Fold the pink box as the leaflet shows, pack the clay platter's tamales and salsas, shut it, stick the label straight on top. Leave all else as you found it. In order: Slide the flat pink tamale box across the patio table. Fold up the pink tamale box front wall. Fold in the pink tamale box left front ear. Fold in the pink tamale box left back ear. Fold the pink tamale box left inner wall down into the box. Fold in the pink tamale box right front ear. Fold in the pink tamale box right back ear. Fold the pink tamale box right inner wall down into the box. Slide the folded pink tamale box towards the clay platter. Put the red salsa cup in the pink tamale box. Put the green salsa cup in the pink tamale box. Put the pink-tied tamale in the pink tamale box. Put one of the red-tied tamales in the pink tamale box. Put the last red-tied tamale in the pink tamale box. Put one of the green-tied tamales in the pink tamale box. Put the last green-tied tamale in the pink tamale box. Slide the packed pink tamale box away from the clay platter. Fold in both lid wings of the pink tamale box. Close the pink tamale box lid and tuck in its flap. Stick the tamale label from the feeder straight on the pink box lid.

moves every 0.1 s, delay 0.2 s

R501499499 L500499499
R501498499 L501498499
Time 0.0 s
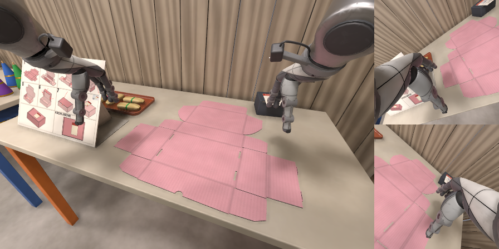C534 R558553343500600500522500598104t509490633i525612635m507613635r489613631e630527286 L443551345500600500479500402104t509510633i525388635m506387635r489387631e362532292 E513534

R500494499e500496501 L501494499e501496502
R500489498e500491501 L501489499e501490502
R500484498e500485501 L500483498e500485501
R501480498e500482500 L500479498e501482502
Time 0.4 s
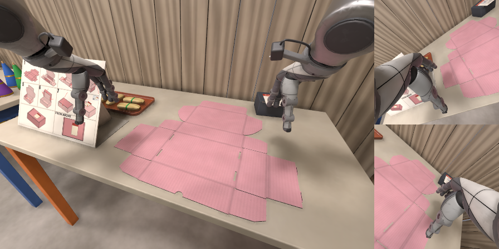C534 R558553343500600500522500598104t509490633i525612635m507613635r489613631e630527286 L443551345500600500479500402104t509510633i525388635m506387635r489387631e362532292 E513534

R501476499e499479500 L500475499e502481504
R501474499e499479501 L501474499e502482506
R500475499e499478501 L501475499e502480505
R500477499e500479501 L500477499e501479502
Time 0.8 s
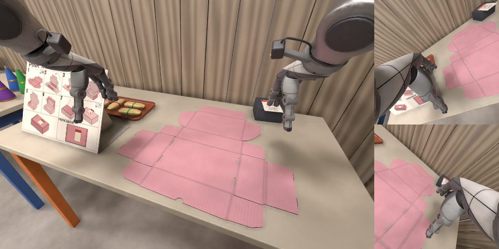C534 R558552343500600500522500598104t509490633i525612635m507613635r489613631e630526286 L443549345500600500478500402104t509510633i525388635m506387635r489387631e363532293 E513534

R501478499e500479500 L500478498e501479502
R501478499e500479500 L501478498e501480502
R501479499e500481501 L501479499e501481503
R500478499e500480501 L500478499e501480502
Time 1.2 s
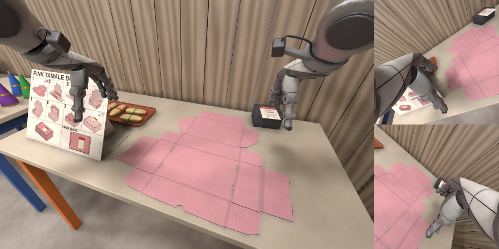C534 R558551343500600500521500598104t509490633i525612635m507613635r489613631e630526286 L443549345500600500479500402104t509510633i525388635m506387635r489387631e363532293 E513534

R500478499e500480501 L500478499e501480502
R500479498e500481500 L500478498e501480502
R501480498e500482500 L501479498e501482503
R501480499e500482501 L501480499e501482503
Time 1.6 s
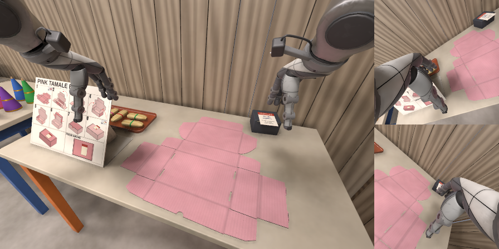C534 R558551342500600500522500598104t509490633i525612635m507613635r489613631e630527286 L443549345500600500479500402104t509510633i525388635m506387635r489387631e363533292 E513534

R501478499e500480501 L501479499e501481503
R501478499e500480501 L500479499e500479502
R501477498e500478500 L500476498e501478502
R500477498e500479500 L501476498e501479502
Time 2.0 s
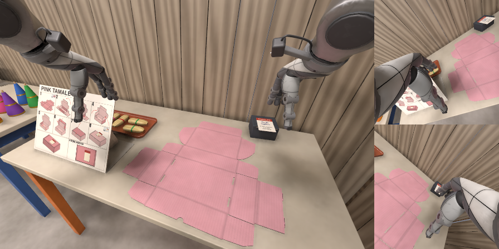C534 R558552343500600500522500598104t509490633i525612635m507613635r489613631e630527286 L443549345500600500479500402104t509510633i525388635m506387635r489387631e363532292 E513534

R500479498e500481501 L501479498e501481503
R501479499e500481501 L501479499e501481503
R501479499e500480501 L500478499e501480502
R501478499e500480501 L500477498e501480502
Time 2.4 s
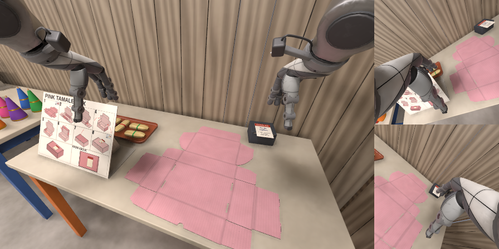C534 R558551343500600500522500598104t509490633i525612635m507613635r489613631e630528286 L443549345500600500479500402104t509510633i525388635m506387635r489387631e363533292 E513534

R500478498e500479501 L500478498e501480502
R500479498e500479501 L501479499e501479502
R501482499e501481501 L501482499e500479501
R501486499e501486501 L501486498e500483500
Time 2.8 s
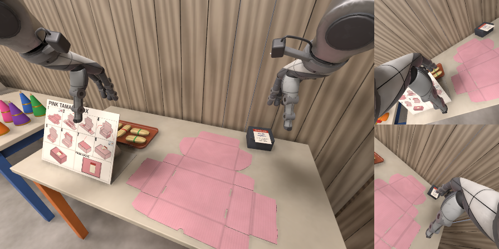C534 R558552342500600500522500598104t509490633i525612635m507613635r489613631e630528286 L443550345500600500479500402104t509510633i525388635m506387635r489387631e363533292 E513534

R501492498e500492501 L501491498e500491501
hold
hold
hold
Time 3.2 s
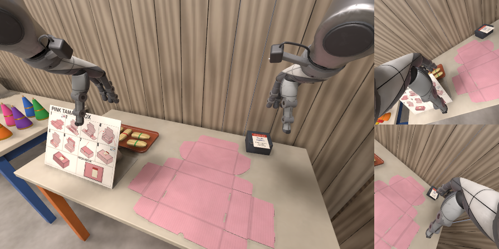C534 R558554342500600500522500598104t509490633i525612635m507613635r489613631e630528286 L443551345500600500479500402104t509510633i525388635m506387635r489387631e362532292 E513534

hold
hold
B498500499
B489502495
B475504489
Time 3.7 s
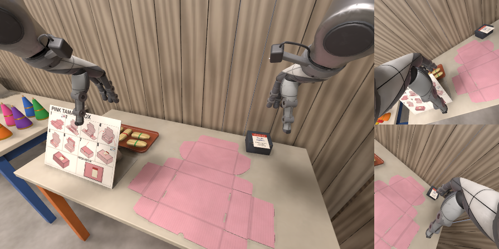C534 R558554342500600500522500598104t509490633i525612635m507613635r489613631e630527286 L443551345500600500479500402104t509510633i525388635m506387635r489387631e362532291 E513534

B460507482
B449509477
B442510474
B440510474
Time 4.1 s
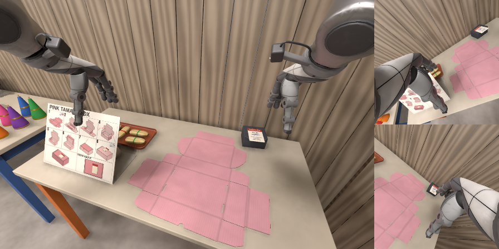C534 R558553341500600500522500598104t509490633i525612635m507613635r489613631e630527285 L443551343500600500479500402104t509510633i525388635m506387635r489387631e361532289 E513534

R501501503 B443510475
L501501503 B450509477
B461507482
B475504489
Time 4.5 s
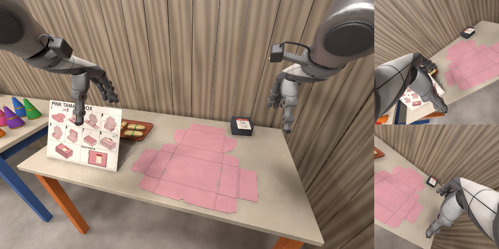C534 R558553343500600500521500598104t509490633i525612635m507613635r489613631e630528287 L443551345500600500479500402104t509510633i525388635m506387635r489387631e362532293 E513534

hold
hold
hold
hold
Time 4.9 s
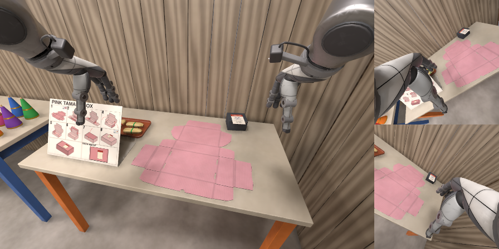C534 R558554343500600500522500598104t509490633i525612635m507613635r489613631e630528286 L443551345500600500479500402104t509510633i525388635m506387635r489387631e362533292 E513534

hold
hold
hold
hold
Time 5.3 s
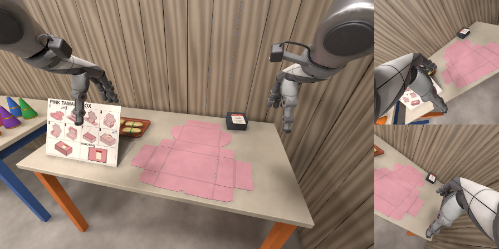C534 R558553342500600500522500598104t509490633i525612635m507613635r489613631e630527286 L443551344500600500479500402104t509510633i525388635m506387635r489387631e362532291 E513534

hold
hold
hold
E491511
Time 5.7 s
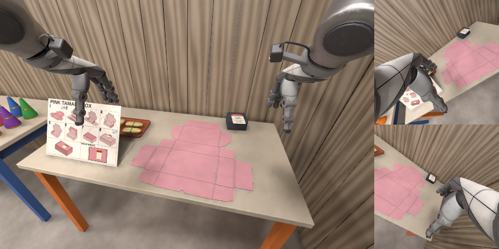C534 R558554342500600500522500598104t509490633i525612635m507613635r489613631e630527286 L443551345500600500479500402104t509510633i525388635m506387635r489387631e362532291 E513534

E473533
E455555
E449562
E461547
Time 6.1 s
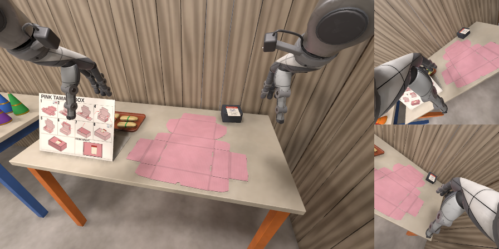C539 R549551348500600500513500599104t509490633i525612635m507613635r489613631e625525297 L434549340500600500487500401104t509510633i525388635m506387635r489387631e357530281 E508539

hold
hold
hold
hold
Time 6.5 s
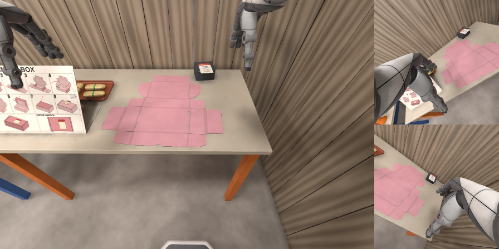C549 R532548355500600500500500600104t509490633i525612635m507613635r489613631e615522315 L420546332500600500500500400104t509510633i525388635m506387635r489387631e352527263 E501549

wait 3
Lt501489503i500494498m500497500
Lt506461505i502481491m500485498r499493498
Lt513425495i503466479m499471492r497481493
Lt519404470i503467476m498461483r494465481
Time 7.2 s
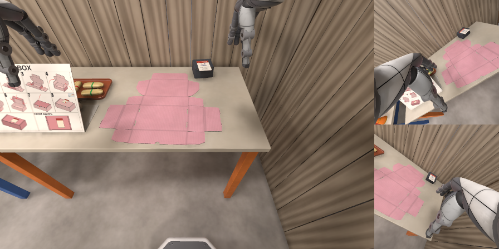C549 R532548355500600500500500600104t509490633i525612635m507613635r489613631e614522315 L420546332500600500500500400099t511497636i525381632m507382635r488385631e352527262 E500549

Lt516423463i503475477m498465479r494468480
Lr496484488
Li501495494m500491492r498494494
Lt501497496i501501500m500504504r499499499
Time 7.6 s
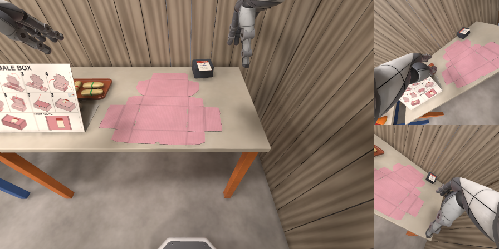C549 R532548355500600500500500600104t509490633i525612635m507613635r489613631e614522315 L420546332500600500500500400040t529400606i529348608m505338614r482349611e352527262 E500549

Lt499503501i502508508m500551525r501521514
Lt498511502i503517514m501605505r505581516
Lt497517501i502526517m501608454r508608475
Lt498513500i501521512m501564434r506581439
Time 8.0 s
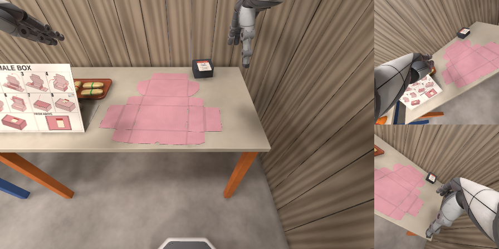C549 R532548355500600500500500600104t509490633i525612635m507613635r489613631e614522315 L420546332500600500500500400000t529401602i531363622m506420631r485404631e352527262 E500549

Lt499509500i500511505r503530440
Li500503501
Lt500502500i500499499m500499494r500499492
Lt500501499m500500497
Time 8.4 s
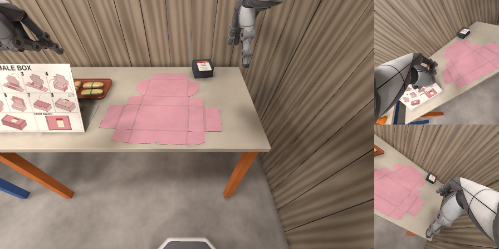C549 R532548355500600500500500600104t509490633i525612635m507613635r489613631e614522315 L420546332500600500500500400000t527413603i531384633m506457573r489460565e352527262 E500549

Rt501511503i500507497m500503500 Lt500500499i501497498
Rt506539505i502519491m500515498r499507498 Lt500500499m500500498
Rt513575495i503533480m499529492r497519493 Lt500500499
Rt519596470i503530478m498539483r494535481 Li500496498
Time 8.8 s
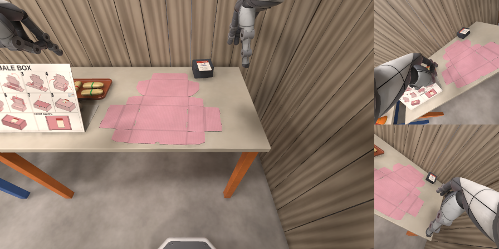C549 R532548355500600500500500600100t511503636i525620632m507618635r488615631e614522315 L420546332500600500500500400000t527415603i531386634m505457571r489460563e352527262 E500549

Rt516577463i502523479m498535479r494532480
Rr496516488
Ri501507492m500509492r498506494
Rt501503496i501499500m500496504r499501499
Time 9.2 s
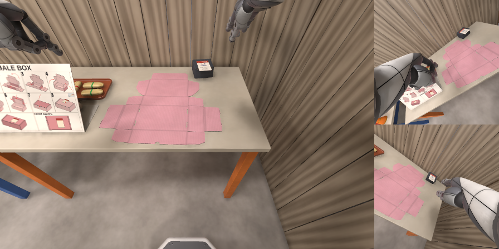C549 R532548355500600500500500600040t529600606i528651610m505662614r482651611e614522315 L420546332500600500500500400000t527415603i530386634m505456570r489460563e352527262 E500549

Rt500498500i502493507m500449524r500482512
Rt498490502i503483514m501395505r505423517
Rt497483502i502474517m501392454r508392478
Rt497484500i501479512m501436434r507417440
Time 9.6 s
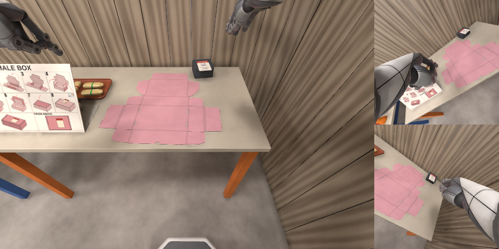C549 R532548355500600500500500600006t530602602i530642618m505607636r483623627e614522315 L420546332500600500500500400000t527415603i530386634m505456570r489460563e352527262 E500549

Rt498488502i500488505r503466443
Rt500498499i500497501
Rt500499499i501501499m500501495r500500493
Ri501503497m500500497r500501495
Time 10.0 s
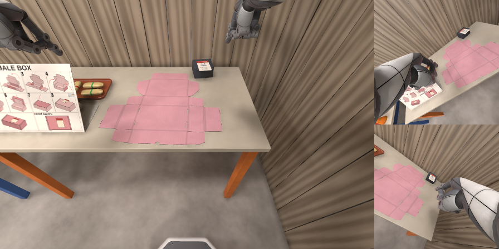C549 R532548355500600500500500600000t527586603i530615634m506543572r489540568e614522315 L420546332500600500500500400000t527415603i530386634m505456570r489460563e352527262 E500549

Ri501504497m500500497 L503500499500500499500
L509502499499500495500
L519505499497500488500
L529507500494500481500e500510509
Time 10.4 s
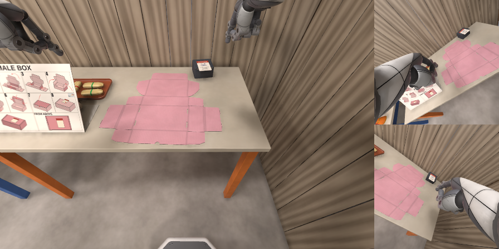C549 R532548355500600500500500600000t527585602i531618631m506544570r489541564e614522315 L421546332503600499500499400000t527415603i530386634m505456570r489460563e352528263 E500549

L538506500491499474500e500513511
L546503499488498466500e500519512
L551498500483495459500e500523513
L552490502478491453500e499527512
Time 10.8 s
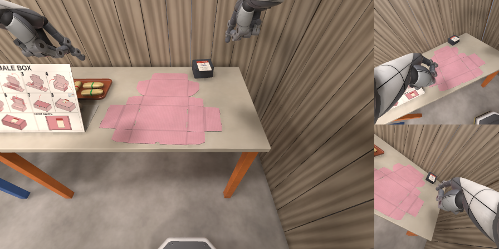C549 R532548355500600500500500600000t527585602i531619631m506544570r489541564e614522315 L437548332537592488499488401000t527415603i530386634m505456570r489460563e352533267 E500549

L548479508472486447500e500531512
L539470518465482442500e501537512
L523465533458478439500e502542511
L503467551451475436500e503545509
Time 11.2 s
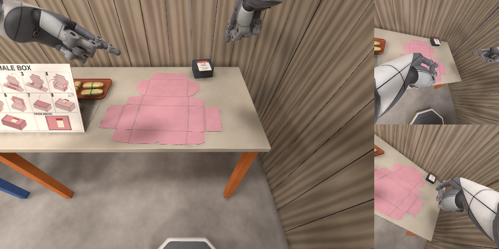C549 R532548355500600500500500600000t527585602i531619631m506544570r489541564e614522315 L460536337594525476492447416000t527415603i530386634m505456570r489460563e352544272 E500549

L480479569445471434500e503550503
L456502585439468434500e505552501
L435532593434466433500e507553498
L423557592434466432500
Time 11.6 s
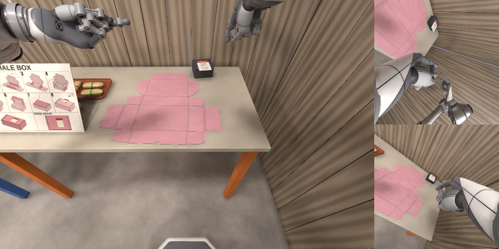C549 R532548355500600500500500600000t527585602i531619631m506544570r489541564e614522315 L452526364581446522459420456000t527415603i530386634m505456570r489460563e353562274 E500549

L421560581439467432500
L428553567447469432500
L439551552454472432500e523540517
L451560539458473433500e525537518
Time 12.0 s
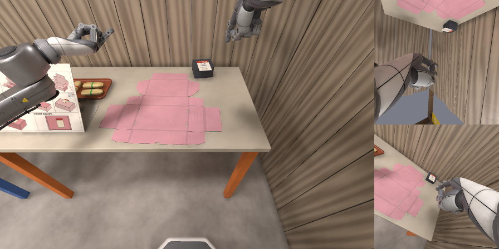C549 R532548355500600500500500600000t527585602i531619631m506544570r489541564e615522315 L417548401499457590408464482000t527415603i530386634m505456570r489460563e358581275 E500549

L462568527460474435500
L475573516463475439500e527532517
L488573507466476444500e527529516
L499569500469477449500e526526514
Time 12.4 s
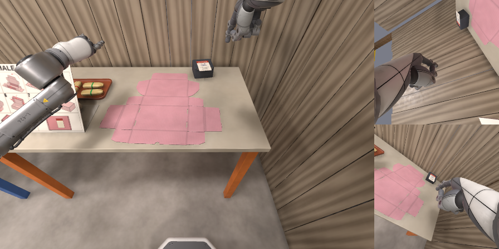C549 R532548354500600500500500600000t527585602i531619631m506544570r489541564e614522315 L398579414460534585419531450000t527415603i530386634m505456570r489460563e368595281 E500549

L507562495472479455500e524522513
L512555491474481462500e522518511
L514545489477483469500e520515510
L514536489481486475500e517512509
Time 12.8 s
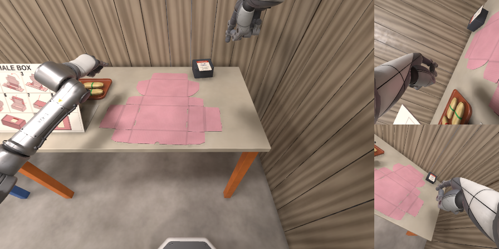C549 R532548354500600500500500600000t527585602i531619631m506544570r489541564e614522315 L400608411480584551466543416000t527415603i530386634m505456570r489460563e377604285 E500549

L513526491485489481500e513508507
L510517493490492488500
L506508495494496494500
hold
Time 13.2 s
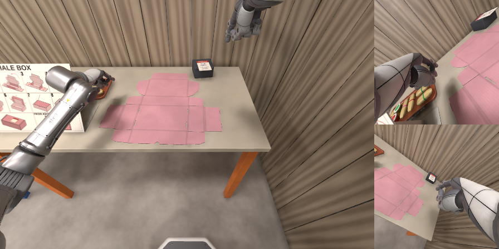C549 R532548354500600500500500600000t527585602i531619631m506544570r489541564e614522315 L406622407501596529493529404000t527415603i530386634m505456570r489460563e382608287 E500549

hold
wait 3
L501498498
hold
hold
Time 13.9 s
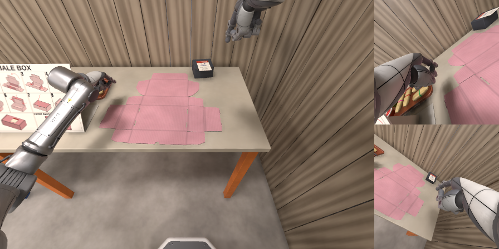C549 R532548354500600500500500600000t527585602i531619631m506544570r489541564e614522315 L406622406502596527493527404000t527415603i530386634m505456570r489460563e382608287 E500549

hold
R500500499
R496503498498499503500
R489508495496499507500e499508503
R482513493493499511500e499511504
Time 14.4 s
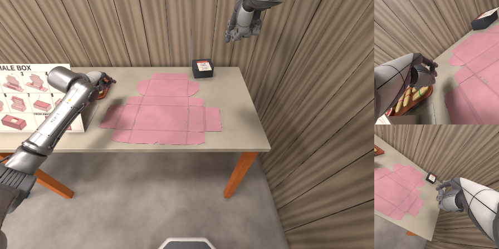C549 R531549354499600499499501600000t527585602i531619631m506544570r489541564e614523315 L406622406502596527493527404000t527415603i530386634m505456570r489460563e382608287 E500549

R474516490489498516500e500516505
R467518486485498522500e501522505
R461518483481500527500e502527505
R456514481477503532500e502532505
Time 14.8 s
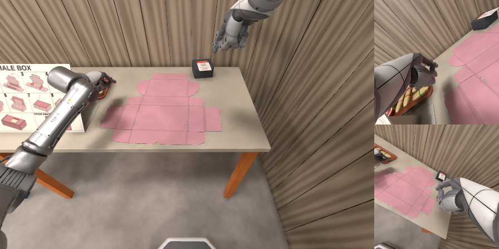C549 R520555350478596484495515599000t527585602i531619631m506544570r489541564e614528317 L406622406502596527493527404000t527415603i530386634m505456570r489460563e382608287 E500549

R453507480472506536500e501536505
R453498482467509539500e502543504
R456489489461514542500e501546503
R462480501455519544500e501550500
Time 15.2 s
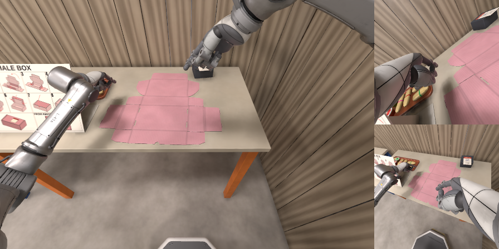C549 R496556340431556453485553584000t527585602i531619631m506544570r489541564e614541319 L406622406502596527493527404000t527415603i530386634m505456570r489460563e382608287 E500549

R471472515449524545500e501551497
R482468527442528544500e502549494
R494468534436528541500e502545492
R504473537434525539500
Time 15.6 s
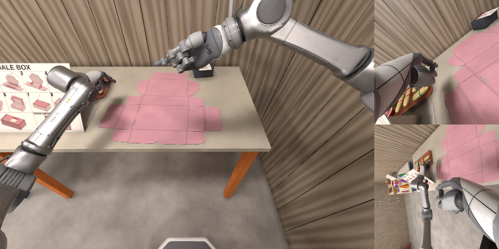C549 R484543346408483466468583545000t527585602i531619631m506544570r489541564e614559318 L406622406502596527493527404000t527415603i530386634m505456570r489460563e382608287 E500549

R514477542433522538500
R525481553429521542500
R541489571427521547500
R556507586427523550500
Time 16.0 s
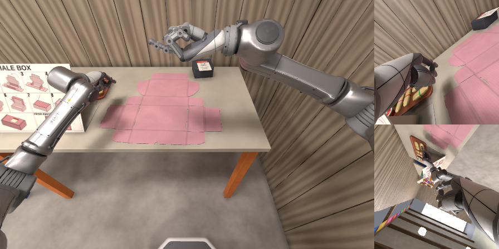C549 R490531368432438539428567482000t527585602i531619631m506544570r489541564e614573315 L406622406502596527493527404000t527415603i530386634m505456570r489460563e382608287 E500549

R565531590430524550500
R567556582434525547500e483543491
R562576565437524543500e483541490
R554590545439523539500e484536490
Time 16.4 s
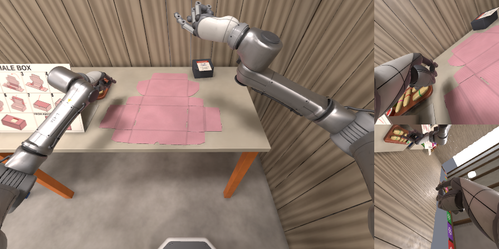C549 R516544406487485598403482484000t527586602i531619631m506544570r489541564e610588312 L406622406502596527493527404000t527415603i530386634m505456570r489460563e382608287 E500549

R543595525443521534500e485532490
R532595509448519530500e486527491
R522588496453517526500e487524491
R515577487458515522500e488520492
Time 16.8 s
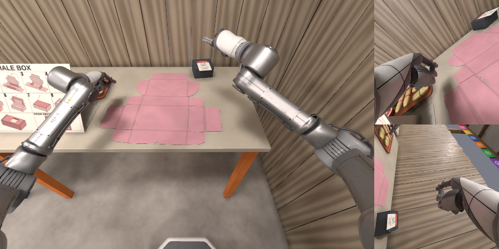C549 R534585419502561580426447541000t527586602i531619631m506544570r489541564e606600307 L406622406502596527493527404000t527415603i530386634m505456570r489460563e382608287 E500549

R509564481464512517500e490516494
R504551479470509513500e492512496
R501538481477507510500e493509497
R500524486484505507500e494505499
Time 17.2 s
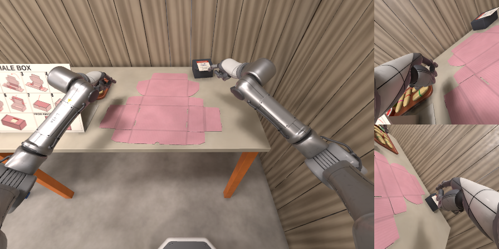C549 R538617409490593535450465579000t527586602i531619631m506544570r489541564e602608304 L406622406502596527493527404000t527415603i530386634m505456570r489460563e382608287 E500549

R501513492491503503500
R501504496496501501500
hold
hold
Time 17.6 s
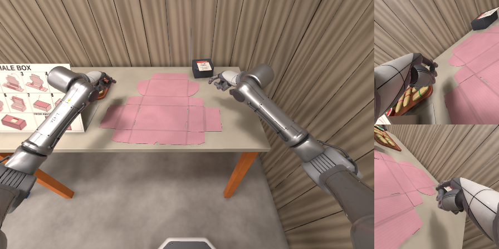C549 R538622406487596524454472585000t527586602i531619631m506544570r489541564e601610303 L406622406502596527493527404000t527415603i530386634m505456570r489460563e382608287 E500549

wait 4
R501498498
hold
hold
hold
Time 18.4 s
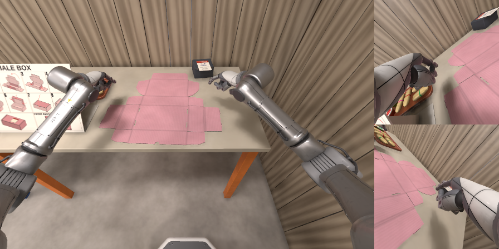C549 R538622406487596524454473585000t527586602i531619631m506544570r489541564e601609303 L406622406502596527493527404000t527415603i530386634m505456570r489460563e382608287 E500549

R501518499 L500517499
R501536499 L500535499
R500545499 L501544499
R500541499 L501541499
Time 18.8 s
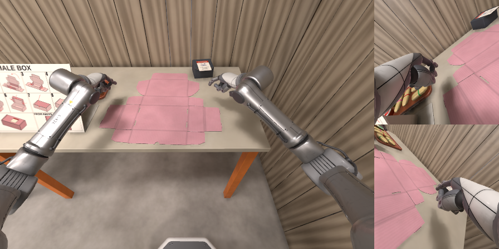C549 R538629406487596524454473585000t527586602i531619631m506544570r489541564e601612301 L406629406502596527493527404000t527415603i530386634m505456570r489460563e383611286 E500549

R500539499 L501540499
R500537498 L500537498
R501523499 L501522499
R501508499 L501508499
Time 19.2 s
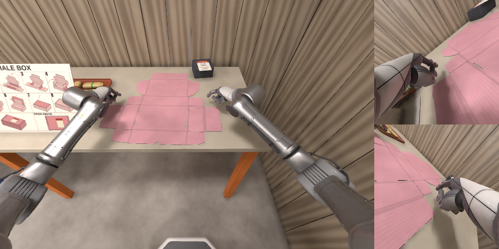C549 R538646406487596524454473585000t527586602i531619631m506544570r489541564e597618296 L406646406502596527493527404000t527415603i530386634m505456570r489460563e388617283 E500549

hold
L500499498
hold
hold
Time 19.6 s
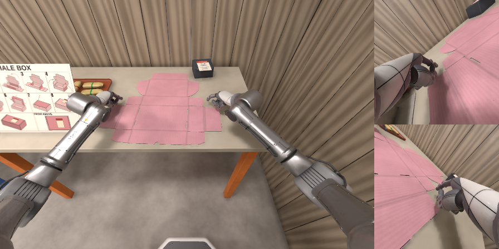C549 R538648406487596524454473585000t527586602i531619631m506544570r489541564e597619296 L407648406502596527493527404000t527415603i530386634m505456570r489460563e389618282 E500549

R500509500 L500508500
R499518501 L499517501
R499520500 L499519500
R500514499 L500514499
